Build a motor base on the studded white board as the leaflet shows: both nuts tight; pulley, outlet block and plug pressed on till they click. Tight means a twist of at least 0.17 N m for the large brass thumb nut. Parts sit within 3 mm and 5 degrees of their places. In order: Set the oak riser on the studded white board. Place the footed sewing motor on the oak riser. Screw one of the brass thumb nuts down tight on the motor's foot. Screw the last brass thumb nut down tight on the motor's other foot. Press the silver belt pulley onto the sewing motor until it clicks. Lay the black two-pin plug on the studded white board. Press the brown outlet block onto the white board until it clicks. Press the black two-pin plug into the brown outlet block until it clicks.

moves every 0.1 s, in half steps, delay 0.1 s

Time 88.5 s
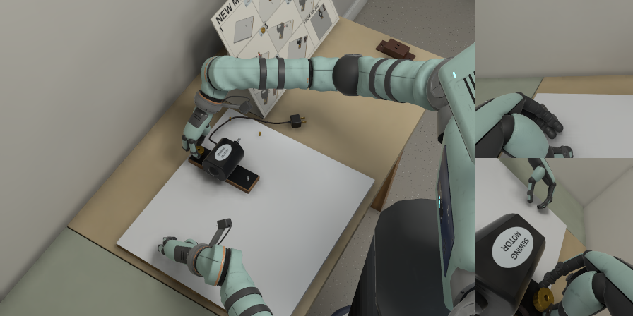C556 R474826480499600499431498428004t503526605i524549606m505538559e561782499 L467831421500578562600502497020t512477604i517445605m504444605e526783330

Rt513514495i493486493
Rt513516494i494486493 Lm496488504
hold
Rt512518494
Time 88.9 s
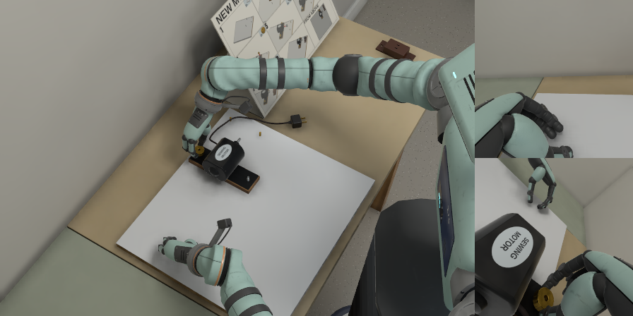C556 R474826480499600499431498427009t507523604i517551605m505538559e561782499 L467831421500578562600502497020t512477604i517445605m504444605e526783330

Ri500484494
Rt504500499i498502500
Rt502498499i498505500
Rt502497499i499506500
